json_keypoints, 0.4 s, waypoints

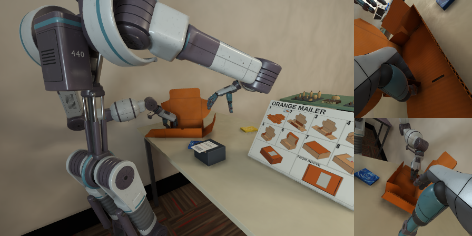R 685 -231 170, -7 21 -98, -31 92 22, 119, tips 21 -14 152, 30 130 153, 6 130 155. L 596 107 23, 33 17 -93, -47 88 0, 0, tips 20 -46 152, 26 -63 152, 6 -63 154. Base. Camera -433 -581 481, 82 50 -29, 50 -86 -9
{"right": {"points": [693.0, -255.3, 287.4, 706.8, -294.8, 155.2, 663.2, -166.2, 185.3], "thumb": [21.4, -14.3, 151.7], "index": [29.8, 130.0, 153.4], "middle": [5.7, 129.8, 154.7]}, "left": {"points": [556.5, 86.3, 134.7, 591.0, 115.4, 23.1, 600.3, 97.7, 23.2], "thumb": [20.1, -46.4, 152.0], "index": [25.8, -63.2, 152.3], "middle": [6.3, -63.2, 153.9]}, "base": [0.0, 0.0, 0.000]}

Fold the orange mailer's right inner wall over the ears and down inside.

{"right": {"points": [672.6, -255.7, 282.2, 673.2, -294.4, 150.8, 672.1, -165.6, 179.1], "thumb": [21.3, -7.2, 153.7], "index": [29.8, 125.0, 154.4], "middle": [5.7, 124.9, 154.7]}, "left": {"points": [557.8, 88.2, 116.0, 590.7, 118.6, 4.2, 600.3, 100.4, 4.0], "thumb": [25.0, -74.3, 140.5], "index": [28.4, -48.0, 145.8], "middle": [6.8, -53.5, 149.0]}, "base": [0.1, -0.4, -0.001]}
